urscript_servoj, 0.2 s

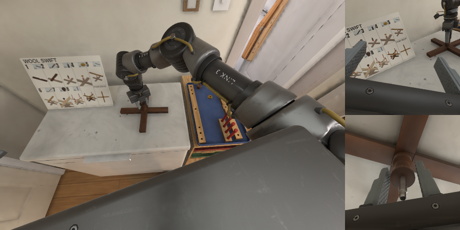R joints 94 -12 -126 58 -60 22 -29, 589 4 921, 1 -1 -100, 23 -97 1, 41. L joints -25 48 56 116 -58 29 -145, 410 480 1144, 77 -63 -8, -61 -68 -41, 110. Torso joints 802. Base. Head -19 57. Camera 117 -22 1485, 52 -18 -84, -32 -95 0
servoj([1.6477, -0.2012, -2.1915, 1.0184, -1.0524, 0.3770, -0.5062]) # right
rq_move(159) # right
servoj([-0.4339, 0.8408, 0.9801, 2.0197, -1.0062, 0.5048, -2.5222]) # left
rq_move(0) # left
set_torso([0.802])
set_base([0.000, 0.000, 0.0000])
set_head([-0.3273, 0.9937])

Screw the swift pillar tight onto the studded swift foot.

servoj([1.6425, -0.2002, -2.1978, 1.0124, -1.0446, 0.3843, -1.0329]) # right
servoj([-0.4346, 0.8382, 0.9749, 2.0162, -1.0053, 0.5052, -2.5299]) # left
set_torso([0.805])
set_base([0.000, 0.000, 0.0001])
